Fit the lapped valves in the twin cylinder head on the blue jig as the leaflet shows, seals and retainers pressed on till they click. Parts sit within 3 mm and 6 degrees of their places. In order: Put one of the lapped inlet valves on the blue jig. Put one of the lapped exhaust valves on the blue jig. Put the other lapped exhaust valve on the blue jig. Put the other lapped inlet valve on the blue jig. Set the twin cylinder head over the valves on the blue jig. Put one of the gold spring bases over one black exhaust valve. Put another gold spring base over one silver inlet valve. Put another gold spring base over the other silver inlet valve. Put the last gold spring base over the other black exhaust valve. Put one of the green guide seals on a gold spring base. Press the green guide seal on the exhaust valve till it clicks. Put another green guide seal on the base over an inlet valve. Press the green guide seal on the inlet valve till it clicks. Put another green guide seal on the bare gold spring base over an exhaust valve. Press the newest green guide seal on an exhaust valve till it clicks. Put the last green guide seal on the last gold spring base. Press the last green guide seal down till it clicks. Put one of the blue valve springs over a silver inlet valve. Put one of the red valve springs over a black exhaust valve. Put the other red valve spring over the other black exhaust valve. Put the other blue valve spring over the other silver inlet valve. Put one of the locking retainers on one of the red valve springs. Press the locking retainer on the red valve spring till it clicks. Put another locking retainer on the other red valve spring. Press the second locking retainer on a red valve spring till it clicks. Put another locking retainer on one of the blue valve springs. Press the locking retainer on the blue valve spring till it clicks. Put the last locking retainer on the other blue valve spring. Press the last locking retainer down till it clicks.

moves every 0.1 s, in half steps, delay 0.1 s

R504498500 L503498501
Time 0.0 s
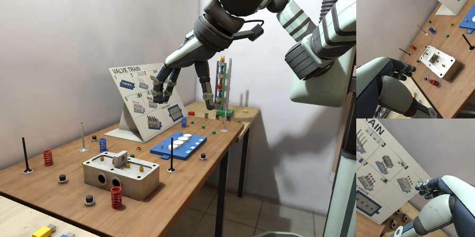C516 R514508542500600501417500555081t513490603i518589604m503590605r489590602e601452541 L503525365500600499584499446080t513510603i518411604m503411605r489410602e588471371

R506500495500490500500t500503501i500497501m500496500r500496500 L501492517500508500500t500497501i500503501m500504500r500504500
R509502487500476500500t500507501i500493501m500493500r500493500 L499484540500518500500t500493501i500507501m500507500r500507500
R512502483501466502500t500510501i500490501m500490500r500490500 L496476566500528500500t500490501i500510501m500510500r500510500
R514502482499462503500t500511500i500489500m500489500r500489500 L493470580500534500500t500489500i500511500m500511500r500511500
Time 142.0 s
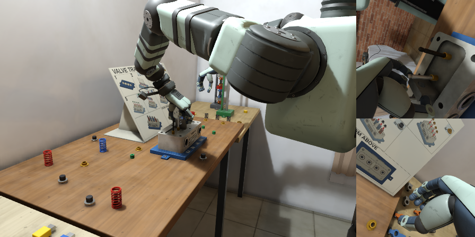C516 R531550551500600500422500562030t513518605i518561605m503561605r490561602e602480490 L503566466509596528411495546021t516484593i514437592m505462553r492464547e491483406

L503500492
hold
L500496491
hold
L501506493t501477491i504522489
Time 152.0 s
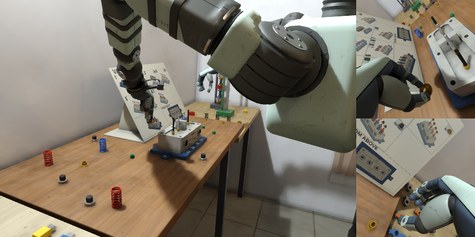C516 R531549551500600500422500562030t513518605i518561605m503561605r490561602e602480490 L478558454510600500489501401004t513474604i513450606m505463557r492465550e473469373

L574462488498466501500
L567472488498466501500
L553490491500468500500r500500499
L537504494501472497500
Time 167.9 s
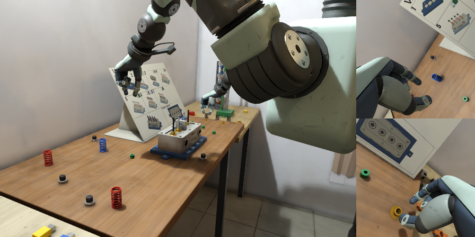C516 R535577551494600493426500567015t513520604i513557605m505537562r492534555e602496494 L464533436500600500581500442013t512479604i513443606m505464562r492467555e489449362

Rt500499500r500499500
Ri500501500
hold
hold
R501496497 L501498497
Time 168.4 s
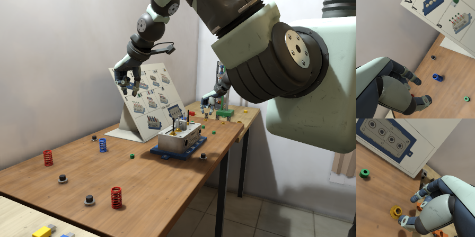C516 R535577551494600493426500567017t512518604i513560606m505537563r492533556e602496494 L463533436500600500581500442013t512479604i513443606m505464562r492467555e489449362

hold
hold
hold
R500518496
R499536494
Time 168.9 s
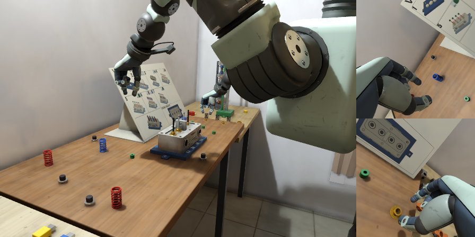C516 R535577551494600493426500567018t512518604i513560606m505537563r492533556e602496494 L463533436500600500581500442013t512479604i513443606m505464562r492467555e489449362

R499540494
R498530496
R500516496
R500502496500502500500
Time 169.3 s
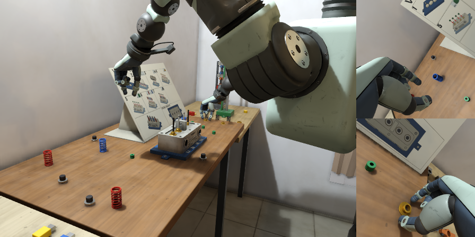C516 R534585551494600493426500567017t512518604i513560605m505537563r492533556e601501494 L463533436500600500581500442013t512479604i513443606m505464562r492467555e489448362

hold
Rt500501500i500498500
Rt500505500i500494500
hold
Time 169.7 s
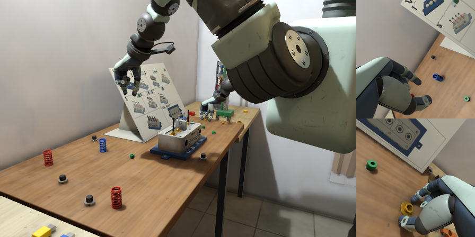C516 R534585551494600493427500568017t513519604i513560606m505536563r492533556e601501494 L463533436500600500581500442013t512479604i513443606m505464562r492467555e489449362

Ri500494500
Rt500504500i500493499
hold
Rt500503500
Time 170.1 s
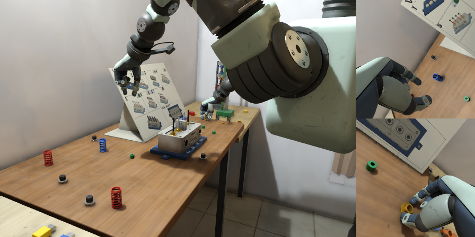C516 R534585551494600493426500568008t513524604i513554605m506536563r492533556e601501494 L463533436500600500581500442013t512479604i513443606m505464562r492467555e489449362

Rt500501500
Rt500505499i501494499m500500498r500501498
Rm500500497r500500497
Ri501494499
Rt501505499m500500497r500500498
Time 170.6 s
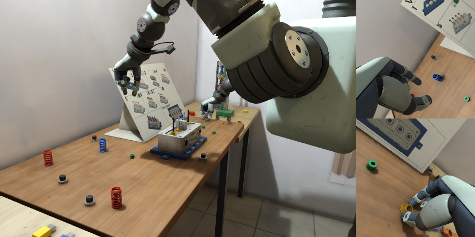C516 R534585551494600493426501568005t513526604i513551605m506536561r492534554e601501494 L463533436500600500581500442013t512479604i513443606m505464562r492467555e489449362

Rm500500497r500500498
Rr500500498
Rt500506499i500495499m500500497r500501498
R501498497
R498482492500498500500
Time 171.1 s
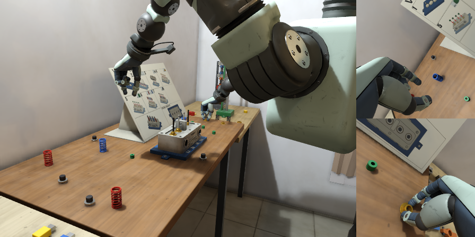C516 R534585551494600493426501568005t513526604i513550605m506537557r492534551e601501494 L463533436500600500581500442013t512479604i513443606m505464562r492467555e489449362

R496462482
R485444454500498500500
R475438423500496500500e518448496
R467440405500494500500e516450492
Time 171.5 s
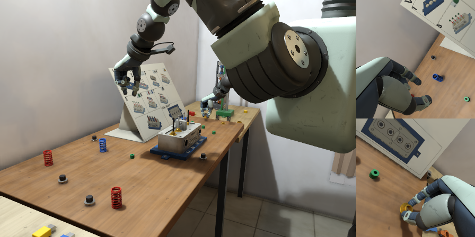C516 R533579546494600492426501567004t513527605i513550606m506537556r491535550e603495494 L463533436500600500581500442013t512479604i513443606m505464562r492467555e489449362

R465444402500494500500e507454490
R464448400e499456487
R465450402500496500500
R464452400500494500500
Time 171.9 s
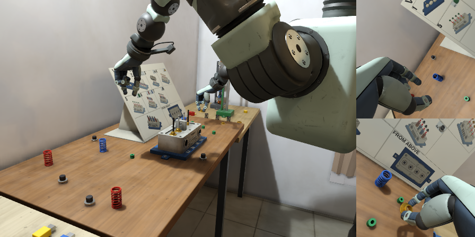C516 R526567526494600493423500564004t513527605i513550606m506537556r491535550e606484492 L463533436500600500581500442013t512479604i513443606m505464562r492467555e489448362

R466452399499494498500
R465454397499496498500
R465456397500496500500
R463458398498494501500
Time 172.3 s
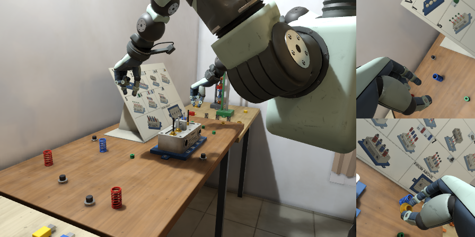C516 R518557505495600493421501561004t513527605i513550606m506537556r491535550e602475488 L463533436500600500581500442013t512479604i513443606m505464562r492467555e489448362

R463462398498494501500e457472474
R463472393500494500500e449476471
R465484397500494500500i501494498r500500499e445480468
R473506420499494498500e449496475
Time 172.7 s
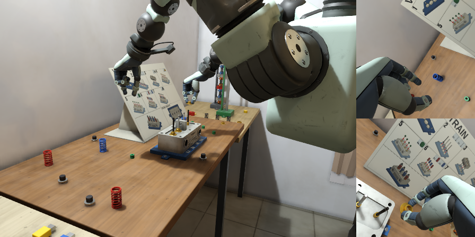C516 R510549483495600492419500558004t513527605i513550606m506537556r491535550e593468482 L463533436500600500581500442013t512479604i513443606m505464562r492467555e489448362

R483524446500496500500
R494522474t501504499i501496499
Rm500500501r500500501
hold
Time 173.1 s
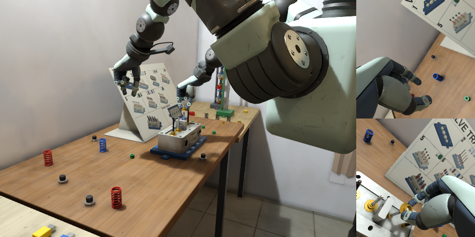C516 R506552471496600492417501556004t513526605i513550605m506537556r492535549e585468478 L463533436500600500581500442013t512479604i513443606m505464562r492467555e489449362

hold
R502498499
hold
hold
R503500501
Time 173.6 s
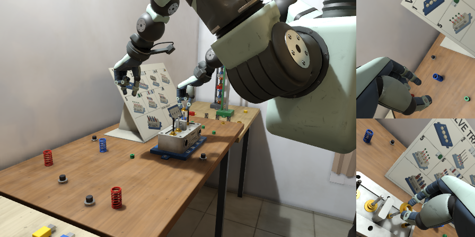C516 R506552471495600492417501556004t513526605i514550606m506537557r491535550e585468478 L463533436500600500581500442013t512479604i513443606m505464562r492467555e489448362

R503500501
hold
hold
R500502500500498500500
R499504498
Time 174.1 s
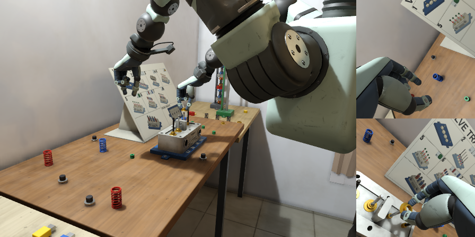C516 R506552471495600492417501556004t513526605i514550606m506537557r491535550e585468479 L463533436500600500581500442013t512479604i513443606m505464562r492467555e489448362

R501508497
R501514497
R504528498
R504542498
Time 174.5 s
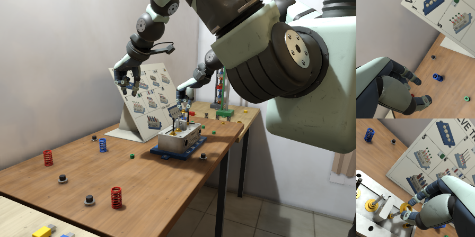C516 R505555471495600492416501555004t513526605i514550606m506537557r491535550e584470479 L463533436500600500581500442013t512479604i513443606m505464562r492467555e489448362

R504550498
R502548499
R502542499
R502534499
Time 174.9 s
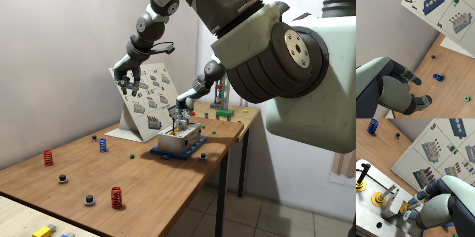C516 R506565471496600492416501555004t513526605i514550606m506537557r491535550e580476481 L463533436500600500581500442013t512479604i513443606m505464562r492467555e489448362

R502520499
hold
hold
hold
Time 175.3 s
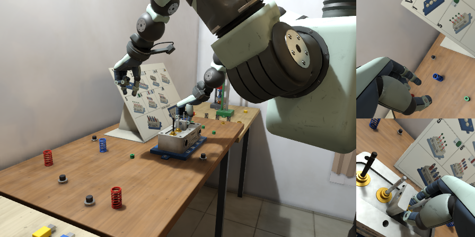C516 R505569471495600492416500555005t513526605i514550605m506537557r491535550e580477481 L463533436500600500581500442013t512479604i513443606m505464562r492467555e489448362

Rt500503499i500497499
Rt500501500i500499500
Rt500499500i500501500
hold
Rt500499500i500502500
Rt500499500i500502500
Rt500497500i499505500
Rt500495500i499506501
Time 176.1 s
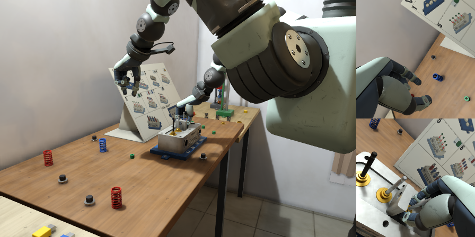C516 R505569471495600492416500555007t513524605i514551605m506537557r491535550e580477481 L463533436500600500581500442013t512479604i513443606m505464562r492467555e489449362

Ri499506501
Rt500495500
R502496499t500496500i500504500
R502474499
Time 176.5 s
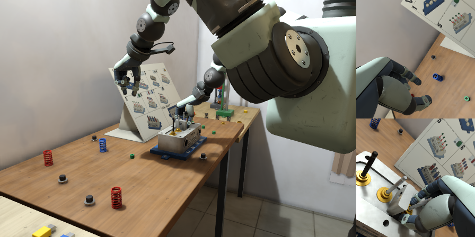C516 R505569471495600492416500555012t513520605i513554605m506537557r491535550e580477481 L463533436500600500581500442013t512479604i513443606m505464562r492467555e489448362

R503446501i500501500
R507420506t500502500m500500502r500500502e533460495
R515412513t500499500i500503500m500500504r500499503
R535442541500498500500r500499504
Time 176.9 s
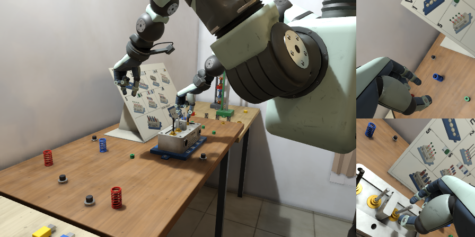C516 R506557472495600492417501555015t513519605i513557605m506537558r491535551e584471480 L463533436500600500581500442013t512479604i513443606m505464562r492467555e489449362

R552482573m500499503
R561512588498498501500m500500502r500500502
R563524587
R564530585500498500500t500501500r500500501
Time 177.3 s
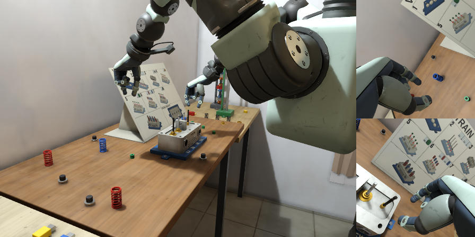C516 R516554487495599491416501554018t513518605i513560605m506536561r492534555e598470484 L463533436500600500581500442013t512479604i513443606m505464562r492467555e489449362

R561530584e566540529
R561532582502498499500
R561536582500498500500
R559536583501498502500
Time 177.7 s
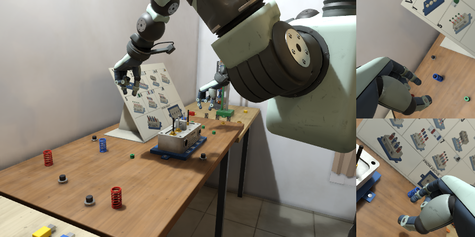C516 R529561505496600491415501553017t513519605i513560605m506536562r492534555e613477490 L463533436500600500581500442013t512479604i513443606m505464562r492467555e489448362

R558536581
R560536580500498500500
R560536580
R558538581502498499500
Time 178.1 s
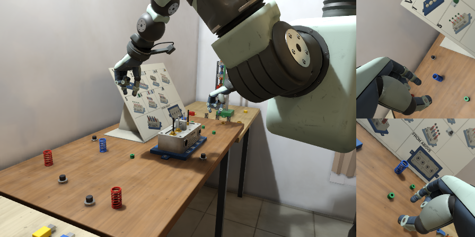C516 R542569523495599491414501551017t513519605i513560605m506536562r492534555e622484492 L463533436500600500581500442013t512479604i513443606m505464562r492467555e489448362

R556538577
R548532564
R535522546
R520510524
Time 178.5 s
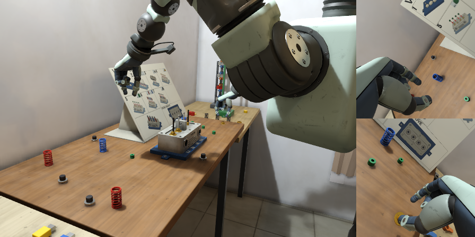C516 R553576538496600491414501551017t513519605i513560605m506536562r492534555e625490493 L464533436500600500581500442013t512479604i513443606m505464562r492467555e489448362

hold
hold
hold
hold
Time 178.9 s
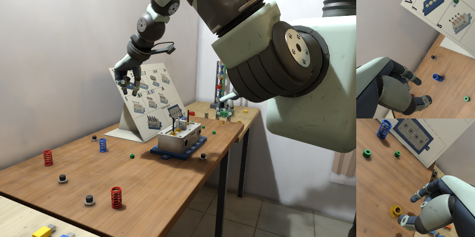C516 R555577540496600491414501551017t513519605i513560605m506536562r492534555e625492494 L464533436500600500581500442013t512479604i513443606m505464562r492467555e489448362

R499498498500498500500
R498508496
R497526495500500500500e493520503
R497536493e494530505
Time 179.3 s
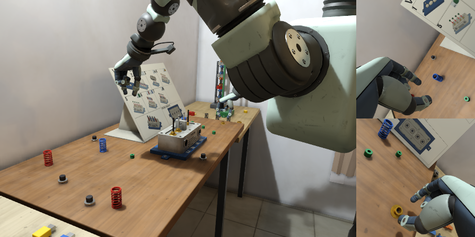C516 R554580540496600491414501550017t513519605i513560605m506536562r492534555e624494494 L464533436500600500581500442013t512479604i513443606m505464562r492467555e489448362

R499534494e489524505
R500522496
hold
hold
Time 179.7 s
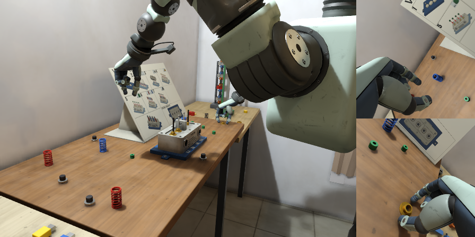C516 R554585540496600491414501550017t513518604i513560605m506536562r492534555e623497495 L464533436500600500581500442013t512479604i513443606m505464562r492467555e489448362

Rt500502500i500499500
R501502497t500505500i500495500
hold
Ri500495500
Rt500506500i500495500
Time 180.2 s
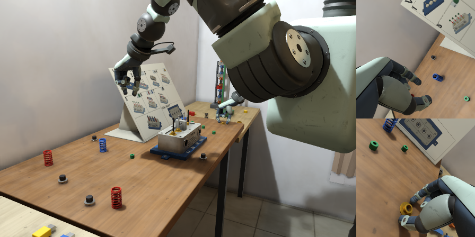C516 R554585540496600491414501550014t513520605i513557605m506536562r492534555e623497495 L464533436500600500581500442013t512479604i513443606m505464562r492467555e489448362

Rt500506500i500496500
hold
Rt500504499i500497499
Rt501508498i501493498m500500498r500500498
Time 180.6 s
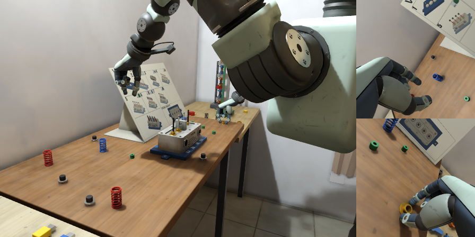C516 R554585540496600491414501550009t512523605i513553606m506536562r492534555e623497495 L464533436500600500581500442013t512479604i513443606m505464562r492467555e489448362

Rm500500497
Rr500500497
Rm500500497
Rr500500498
Rm500500497r500500498
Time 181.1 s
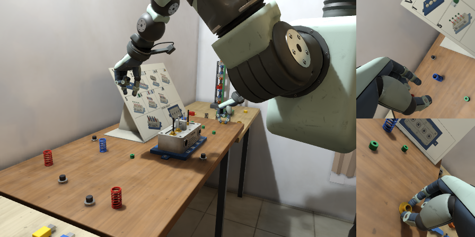C516 R554585540496600491414501550005t513525604i513550605m506537558r492534552e623497495 L464533436500600500581500442013t512479604i513443606m505464562r492467555e489448362

hold
R500500496
R498484492r500501499
R492464484
R472446460t500503499i500497499
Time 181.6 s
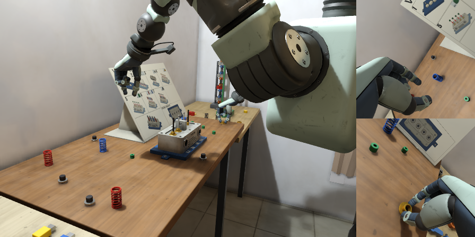C516 R553583539496600491414501550005t513526604i513550605m506537556r492534550e623496495 L463533436500600500581500442013t512479604i513443606m505464562r492467555e489448362

R453440434m500500501
R442440419
R440446415r500500501
R440450413e475470494
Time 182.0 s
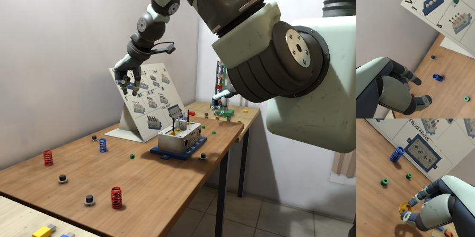C516 R543571525496600491414501551005t513526604i513550605m506537557r492535550e623488493 L464533436500600500581500442013t512479604i513443606m505464562r492467555e489448362

R440452413
R440454413
R439456412
R438458410
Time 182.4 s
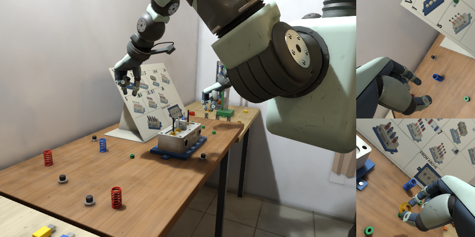C516 R530561508496600492414501551005t513526604i513550605m506537557r492535551e617480491 L463533436500600500581500442013t512479604i513443606m505464562r492467555e489448362

R437458413
R437462413
R440466413e431474475
R450482426
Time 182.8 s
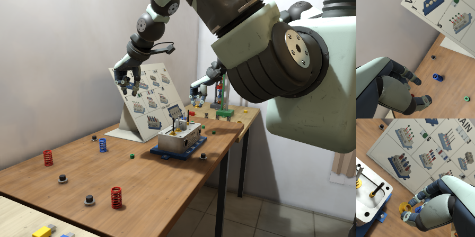C516 R517553489496600492414500551005t513526604i513550605m506537557r492535551e604472487 L463533436500600500581500442013t512479604i513443606m505464562r492467555e489448362

R466498445
R482502471
hold
R502498499
